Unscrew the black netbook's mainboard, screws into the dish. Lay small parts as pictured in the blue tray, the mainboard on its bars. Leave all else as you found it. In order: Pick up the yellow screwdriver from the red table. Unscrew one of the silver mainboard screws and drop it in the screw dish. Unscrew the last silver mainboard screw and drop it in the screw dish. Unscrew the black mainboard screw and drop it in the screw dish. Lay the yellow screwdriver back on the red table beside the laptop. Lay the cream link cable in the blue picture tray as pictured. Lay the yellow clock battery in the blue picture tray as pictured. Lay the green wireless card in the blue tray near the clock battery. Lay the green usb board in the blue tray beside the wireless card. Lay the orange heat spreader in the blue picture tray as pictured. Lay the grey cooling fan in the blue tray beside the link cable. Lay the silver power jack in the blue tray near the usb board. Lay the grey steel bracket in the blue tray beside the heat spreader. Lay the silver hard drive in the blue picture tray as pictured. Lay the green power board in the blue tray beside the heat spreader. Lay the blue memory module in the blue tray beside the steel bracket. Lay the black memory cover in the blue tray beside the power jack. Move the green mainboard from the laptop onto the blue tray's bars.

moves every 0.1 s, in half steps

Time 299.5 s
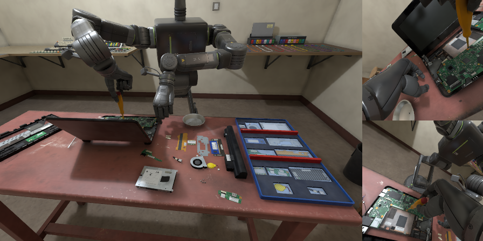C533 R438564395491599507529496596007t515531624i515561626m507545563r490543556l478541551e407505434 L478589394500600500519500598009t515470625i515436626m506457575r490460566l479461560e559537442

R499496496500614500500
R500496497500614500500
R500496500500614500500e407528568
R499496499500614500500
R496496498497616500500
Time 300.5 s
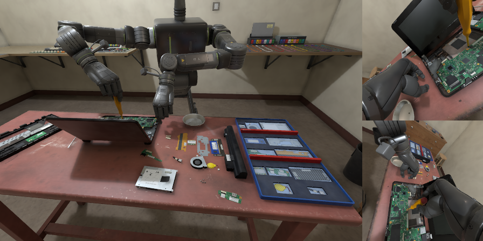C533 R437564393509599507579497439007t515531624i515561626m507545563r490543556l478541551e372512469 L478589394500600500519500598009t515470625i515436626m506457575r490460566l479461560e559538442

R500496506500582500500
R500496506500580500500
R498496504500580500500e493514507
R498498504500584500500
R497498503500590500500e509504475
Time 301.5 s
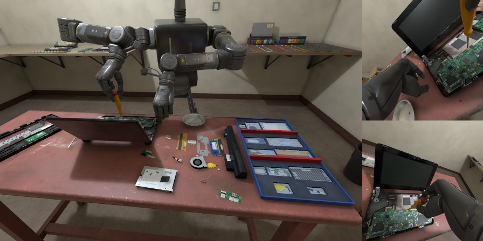C533 R436563394507599490436497424007t515531624i515561626m507545563r490543556l478541551e380508457 L478589394500600500519500598009t515470625i515436626m506457575r490460566l479461560e559538441

R504498507503616503500e591466410
R507498507503614503500e599448427
R507496507501614501500e597440442
R505496506501584501500e573452464
R504496502501540501500
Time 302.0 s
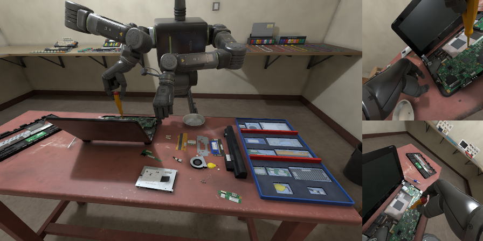C533 R436564396496599489400497506007t515531624i515561626m507545563r490543556l478541551e401497440 L478589394500600500519500598009t515470625i515436626m506457575r490460566l479461560e559538442

R501494501
hold
R501498504500500500500
hold
hold
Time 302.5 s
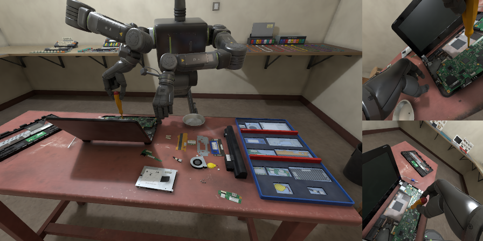C533 R436563396495599490401496511007t515531624i515561626m507545563r490543556l478541551e403496440 L478589394500600500519500598009t515470625i515436626m506457575r490460566l479461560e559538442

hold
R501496501
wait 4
R500498500
R500502500
R499506501
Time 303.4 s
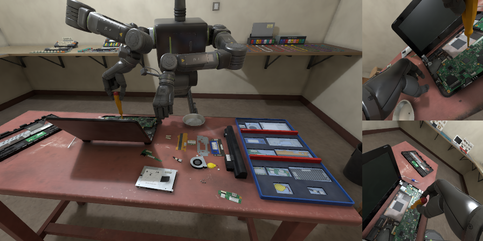C533 R436564395495599490401496511007t515531624i515561626m507545563r490543556l478541551e403496440 L478589394500600500519500598009t515470625i515436626m506457575r490460566l479461560e559538442

R500504503
hold
hold
hold
hold
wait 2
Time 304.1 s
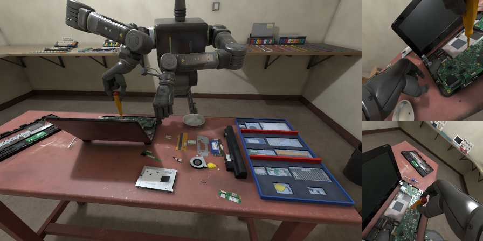C533 R436564395495599490401496511007t515531624i515561626m507545563r490543556l478541551e402497440 L478589394500600500519500598009t515470625i515436626m506457575r490460566l479461560e559538442

R503496503
R503492503
hold
hold
R503500503
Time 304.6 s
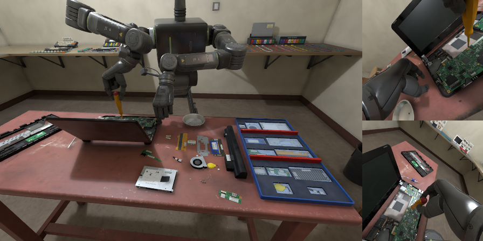C533 R436564395495599490401496511007t515531624i515561626m507545563r490543556l478541551e402497440 L478589394500600500519500598009t515470625i515436626m506457575r490460566l479461560e559538442

R503504503
hold
hold
Rt502509497
hold
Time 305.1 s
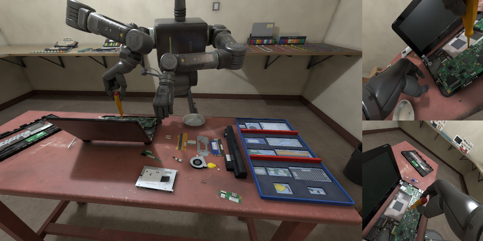C533 R436564395495599490401496511007t515531624i515561626m507545563r490543556l478541551e403497440 L478589394500600500519500598009t515470625i515436626m506457575r490460566l479461560e559538442

hold
hold
hold
hold
hold
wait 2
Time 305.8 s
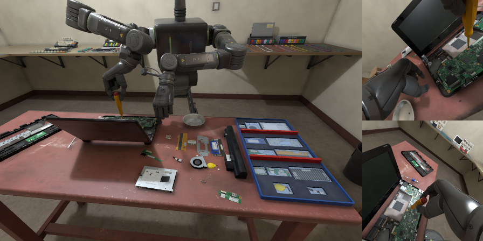C533 R436564395495599490401496511007t516531624i515561626m507545563r490543556l478541551e403497439 L478589394500600500519500598009t515470625i515436626m506457575r490460566l479461560e559538442

hold
hold
R499500501500456500500
R497500500500412500500e443496542
R494500500500386500500
R497500500499384499500
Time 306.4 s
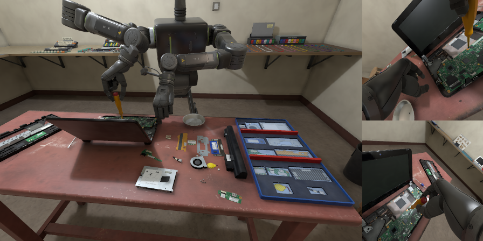C533 R436564395501599489407496463007t516531624i515561626m507545563r490543556l478541551e393497447 L478588394500600500519500598009t515470625i515436626m506457575r490460566l479461560e559537442

R499500499499384499500e402554583
R500500497500384500500t500509498
R500500497500388500500
R501500499499394499500
R503500500499402499500
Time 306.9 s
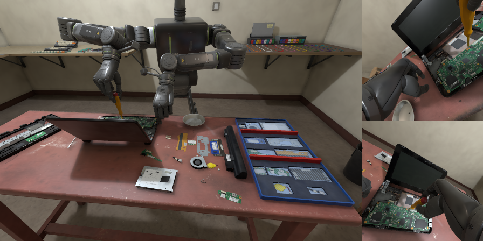C533 R436564394510599495479498402007t516530624i515561626m507545563r490543556l478541551e373510468 L478589394500600500519500598009t515470625i515436626m506457575r490460566l479461560e559537442

R501500499499408499500
R503500497499414499500
R503500497499416499500
R503500500499418499500
R503500500499416499500
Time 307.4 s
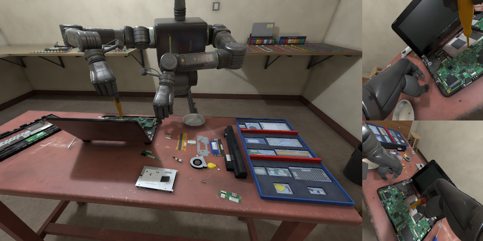C533 R436564394511599503552497415007t516530624i515561626m507545563r490543556l478541551e369515473 L478589394500600500519500598009t515470625i515436626m506457575r490460566l479461560e559537442

R506500500499414499500
R506500500500412500500e524510450 Le496500498
R507500502501406499500
R507500504501394499500
R508500503501386499500
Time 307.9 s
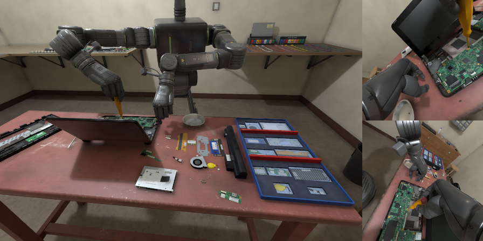C533 R437564393506599510598497478007t516530624i515561626m507545563r490543556l478541551e376516460 L478589394500600500519500598009t515470625i515436626m506457575r490460566l479461560e559537442

R507500504500382500500
R508500506500382500500e585496409
R507500507500384500500t499510498e589484419
R505500509501384501500e589486431
R503500509501384501500e584492440
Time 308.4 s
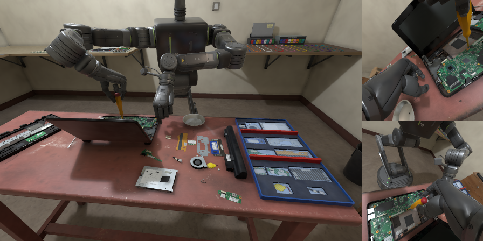C533 R438564394495599509570497571007t515530624i515561626m507545563r490543556l478541551e396514439 L478589394500600500519500598009t515470625i515436626m506457575r490460566l479461560e559537442

R503500509501388501500e575476454
R501500507501392501500e569446471
R500500506501416501500e554446482
R500498506501454501500
R498500504501486501500
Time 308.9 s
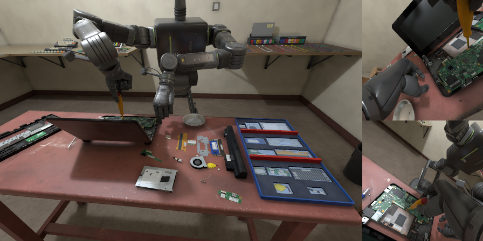C533 R438564395490599504501497600007t514530624i515561626m507545563r490543556l478541551e409505433 L478588394500600500519500598009t515470625i515436626m506457575r490460566l479461560e559537442

hold
R501500501
hold
hold
hold
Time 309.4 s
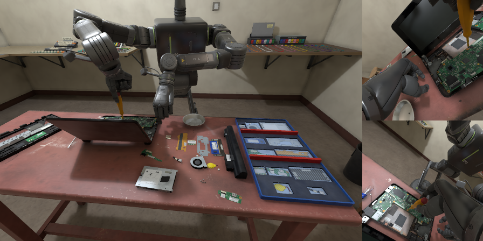C533 R438564395489599504500496600007t514530624i515561626m507545563r490543556l478541551e410505433 L478589394500600500519500598009t515470625i515436626m506457575r490460566l479461560e559537442

hold
hold
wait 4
Rt502510497
hold
hold
